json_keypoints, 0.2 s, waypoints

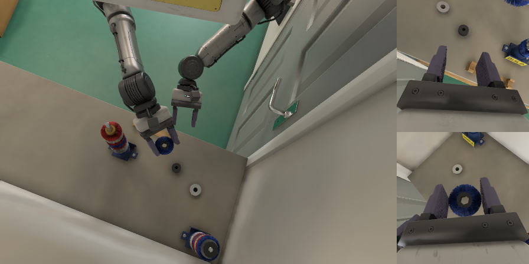R 261 29 190, 65 52 -55, 62 -78 0, 55. L 153 76 127, 84 2 -54, 2 -100 0, 51. Base. Camera 459 55 841, -36 9 -93, -9 99 13
{"right": {"points": [182.3, -32.5, 256.9, 237.6, 58.7, 190.4, 283.9, 0.2, 190.5]}, "left": {"points": [52.8, 74.3, 192.2, 154.2, 40.8, 126.9, 152.6, 112.1, 126.7]}, "base": [0.0, 0.0, 0.000]}

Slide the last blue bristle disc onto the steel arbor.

{"right": {"points": [182.8, -67.6, 296.9, 229.5, 28.4, 231.3, 280.0, -23.2, 231.4]}, "left": {"points": [95.3, 72.4, 178.2, 200.9, 56.1, 112.9, 187.5, 126.2, 112.7]}, "base": [0.1, 0.0, 0.000]}
